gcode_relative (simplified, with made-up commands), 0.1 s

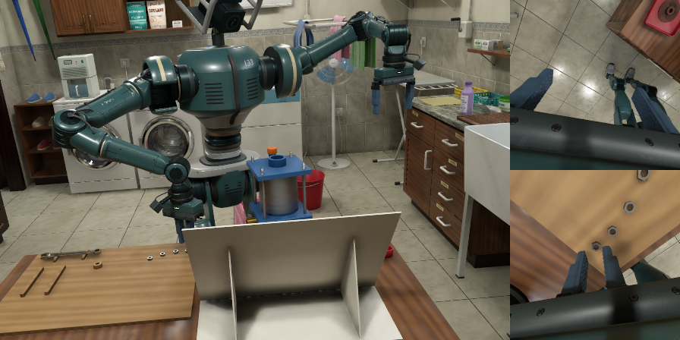R 326 -249 869, 1 0 -100, -80 -60 -1, 22. L 395 406 1168, 0 0 -100, 0 -100 0, 110. Base. Camera 1474 -508 1463, -87 37 -33, 41 91 -6

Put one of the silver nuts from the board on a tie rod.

T1 G91 G1 X-0.5 Y0.4 Z-4.2 A0.0 B0.0 C-5.4 S21.6
